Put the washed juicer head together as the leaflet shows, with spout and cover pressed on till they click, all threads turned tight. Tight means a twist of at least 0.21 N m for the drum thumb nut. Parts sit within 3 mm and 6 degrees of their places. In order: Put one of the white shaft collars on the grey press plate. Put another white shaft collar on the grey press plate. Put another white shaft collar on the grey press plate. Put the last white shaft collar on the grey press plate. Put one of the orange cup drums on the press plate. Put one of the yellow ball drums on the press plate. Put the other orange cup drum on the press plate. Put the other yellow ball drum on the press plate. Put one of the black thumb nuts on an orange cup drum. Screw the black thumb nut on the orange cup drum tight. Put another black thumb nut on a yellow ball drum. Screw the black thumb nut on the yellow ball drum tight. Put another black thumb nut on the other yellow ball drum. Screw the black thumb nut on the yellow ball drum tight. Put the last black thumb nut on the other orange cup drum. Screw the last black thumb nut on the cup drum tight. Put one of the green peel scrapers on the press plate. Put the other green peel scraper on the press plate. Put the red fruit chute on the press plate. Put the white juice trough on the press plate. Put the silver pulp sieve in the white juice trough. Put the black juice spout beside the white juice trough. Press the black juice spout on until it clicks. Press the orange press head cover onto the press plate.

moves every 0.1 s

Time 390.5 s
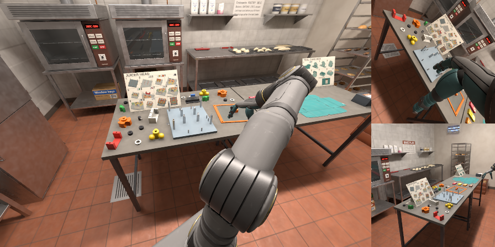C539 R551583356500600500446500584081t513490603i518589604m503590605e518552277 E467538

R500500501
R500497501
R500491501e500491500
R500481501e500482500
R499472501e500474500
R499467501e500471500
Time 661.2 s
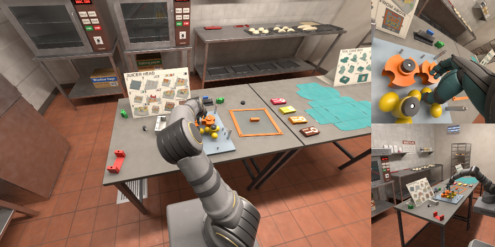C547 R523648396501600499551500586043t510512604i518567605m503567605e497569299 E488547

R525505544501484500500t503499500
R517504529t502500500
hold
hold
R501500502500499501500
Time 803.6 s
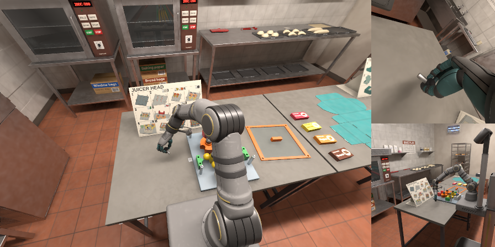C547 R478658350499600501419500441015t512526605i518553605m503554605e525566311 E488547

R567478472499511499500
R567478472499512499500
R567479472499512499500
R567479472499512500500
R567480471499511500500
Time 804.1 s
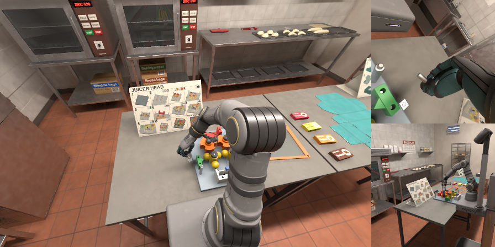C547 R504650340500600501411500455015t512526605i518552605m503554605e534554294 E488547

R567482471499511500500
R568487471499512500500
R568492472500512500500
R569497471500512500500
R569501471499512500500
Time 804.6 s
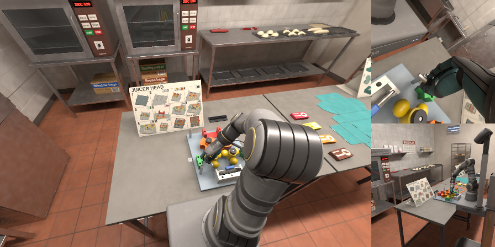C547 R530645328500600501405500469015t512526605i518552605m503554605e537550280 E488547

R567504472499512500500
R563507474499511500500
R549514480499508499500
R534519486499505499500
R518517493
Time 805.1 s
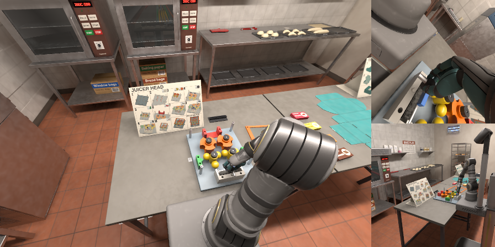C547 R552649319499600501402499483015t512526605i518552605m503554605e541550281 E488547

hold
hold
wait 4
R500500501
R500500502
R500500502500501500500
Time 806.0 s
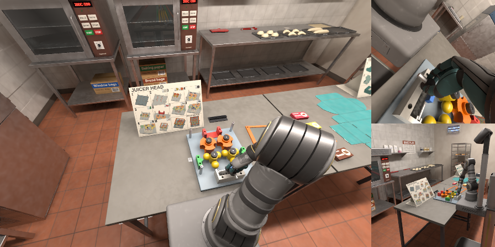C547 R554652318500600500401500483015t512526605i518552605m503554605e543551282 E488547

hold
hold
hold
R499501500500501500500
R499502499500502500500
R499505499
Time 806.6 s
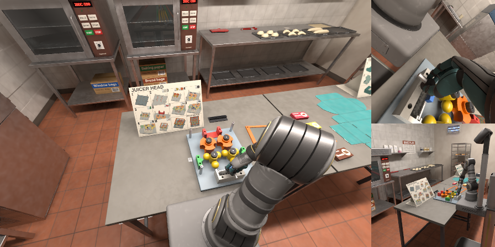C547 R554652318500600500401500485015t512526605i518552605m503554605e543551282 E488547

R499508500500502500500
R500510501
R500511501
hold
hold
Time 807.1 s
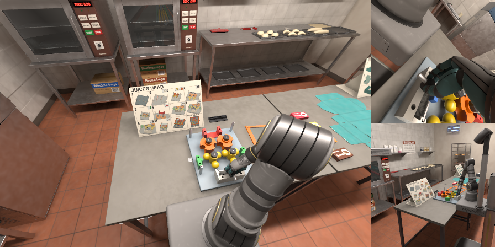C547 R554655318500600500401500486015t512526605i518552605m503554605e544552284 E488547

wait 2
Rt501506499i499496499m500498500
Rt500501500i500500501m500500501
Rt500499500i500501500m500501500
Rt500499500i500501500m500502500
Rt500498499i500502499m500503499
Rt500497500i500503500m500503500
